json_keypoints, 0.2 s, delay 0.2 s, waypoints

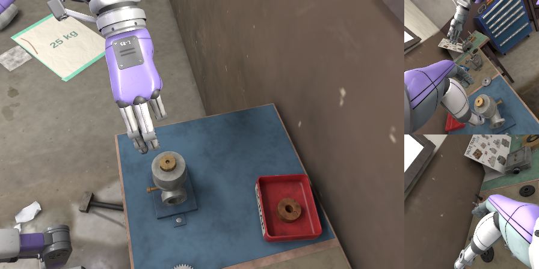R 467 -353 270, 88 37 -29, 26 -90 -36, 96, tips 15 -12 123, 21 106 124, 4 106 125, -13 107 122. L 469 22 195, 10 -17 -98, 4 98 -17, 70, tips 15 -4 124, 24 -89 125, 6 -89 125, -10 -40 66. Camera 470 -281 611, 16 52 -84, 96 -28 1
{"right": {"points": [361.7, -397.3, 305.1, 452.4, -300.6, 291.0, 482.4, -404.4, 248.9], "thumb": [14.9, -12.0, 123.1], "index": [21.1, 105.7, 124.2], "middle": [3.9, 106.3, 125.3], "ring": [-12.5, 106.7, 121.6]}, "left": {"points": [457.1, 42.4, 312.4, 470.3, 66.0, 187.2, 467.1, -22.6, 202.4], "thumb": [14.8, -4.1, 124.2], "index": [24.0, -89.3, 125.3], "middle": [6.2, -88.8, 125.1], "ring": [-10.0, -40.2, 65.9]}}

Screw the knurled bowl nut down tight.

{"right": {"points": [361.8, -397.3, 305.1, 452.6, -300.7, 291.0, 482.5, -404.6, 249.0]}, "left": {"points": [417.1, 112.0, 330.7, 444.9, 110.1, 205.7, 439.3, 26.5, 237.9], "thumb": [14.7, -4.4, 124.0], "index": [23.9, -89.1, 125.3], "middle": [5.8, -88.9, 124.9], "ring": [-10.0, -40.1, 66.1]}}
